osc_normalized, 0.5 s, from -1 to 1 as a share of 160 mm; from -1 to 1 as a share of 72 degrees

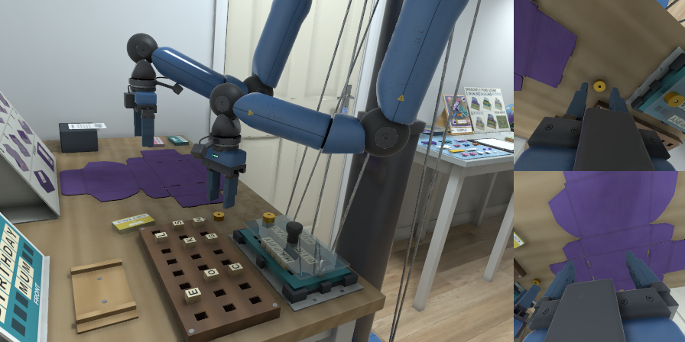R 475 -283 111, 0 0 -100, 0 -100 0, 94. L 357 -17 31, 0 -1 -100, -35 94 -1, 42. Base. Camera 663 676 369, -47 -82 -33, -88 46 9

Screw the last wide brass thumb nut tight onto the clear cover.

[0.000, 0.000, 0.000, 0.000, 0.000, 0.000, -1.00, 0.022, 0.012, -0.091, 0.004, 0.000, 0.008, 0.11, 0.000, 0.000, 0.000]
